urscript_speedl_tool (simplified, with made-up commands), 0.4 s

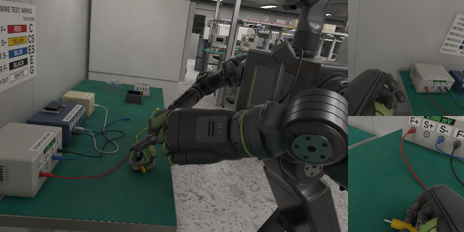R -46 510 900, 14 88 -46, -95 0 -30, 1, tips 18 34 106, 19 56 108, 7 44 68, -10 40 61, -21 40 55. L 32 177 437, -15 58 80, 99 8 13, 14, tips 17 -27 107, 18 -67 108, 6 -44 74, -10 -40 66, -21 -39 60. Base. Camera 512, 4 31 95, 99 -13 0

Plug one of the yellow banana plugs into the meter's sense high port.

right: speedl(in_tool([0.041, 0.055, -0.054, -0.25, 0.07, 0.61]), a=5)
right: rq_move(255)
right: set_thumb([0.000, -0.012, 0.007])
right: set_index([-0.001, 0.012, 0.005])
right: set_middle([0.000, 0.000, -0.010])
right: set_ring([0.000, 0.002, -0.007])
right: set_little([-0.001, 0.003, -0.006])
left: speedl(in_tool([0.001, 0.001, 0.000, 0.00, 0.00, 0.00]), a=5)
left: rq_move(218)
left: set_thumb([0.000, 0.000, 0.000])
left: set_index([0.000, 0.000, 0.000])
left: set_middle([0.000, 0.000, 0.000])
left: set_ring([0.000, 0.000, 0.000])
left: set_little([0.000, 0.000, 0.000])
set_base([0.000, 0.000, 0.000])
